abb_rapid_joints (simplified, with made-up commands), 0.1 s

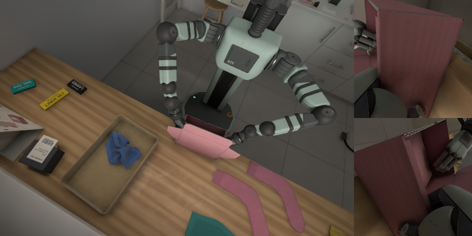R joints 116 27 29 96 -2 -13 -115, 551 -108 779, 41 -2 -91, -5 100 -4, 5, tips 13 31 104, 17 47 105, 3 48 105, -11 49 102. L joints 97 47 60 111 18 18 -131, 534 123 767, 56 13 -82, -17 98 3, 4, tips 11 -34 102, 15 -50 104, 3 -51 104, -10 -51 102. Torso joints 624. Base. Camera 915 -48 1664, -44 -11 -89, -45 88 11
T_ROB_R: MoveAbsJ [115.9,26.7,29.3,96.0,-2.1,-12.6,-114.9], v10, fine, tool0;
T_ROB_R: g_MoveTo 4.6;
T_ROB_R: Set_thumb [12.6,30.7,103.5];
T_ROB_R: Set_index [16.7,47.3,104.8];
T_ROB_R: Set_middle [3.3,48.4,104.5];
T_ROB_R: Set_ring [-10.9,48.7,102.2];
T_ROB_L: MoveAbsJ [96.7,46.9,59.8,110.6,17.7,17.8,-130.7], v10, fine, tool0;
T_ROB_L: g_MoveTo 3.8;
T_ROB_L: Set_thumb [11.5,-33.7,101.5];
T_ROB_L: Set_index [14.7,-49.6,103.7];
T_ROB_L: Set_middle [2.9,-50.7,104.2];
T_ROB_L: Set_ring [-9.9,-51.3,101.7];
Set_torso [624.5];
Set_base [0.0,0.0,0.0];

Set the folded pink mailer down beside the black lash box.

T_ROB_R: MoveAbsJ [118.5,28.1,30.8,97.7,0.4,-13.3,-114.5], v150, fine, tool0;
T_ROB_R: g_MoveTo 0.0;
T_ROB_R: Set_thumb [13.6,38.7,101.0];
T_ROB_R: Set_index [17.4,42.2,102.8];
T_ROB_R: Set_middle [3.9,46.7,103.5];
T_ROB_R: Set_ring [-9.9,46.5,101.2];
T_ROB_L: MoveAbsJ [98.2,47.7,61.9,112.0,21.2,17.6,-128.9], v100, fine, tool0;
T_ROB_L: g_MoveTo 0.0;
T_ROB_L: Set_thumb [17.7,-59.7,86.5];
T_ROB_L: Set_index [16.7,-34.4,97.6];
T_ROB_L: Set_middle [3.7,-42.1,100.0];
T_ROB_L: Set_ring [-9.9,-46.2,99.7];
Set_base [0.0,0.1,0.0];
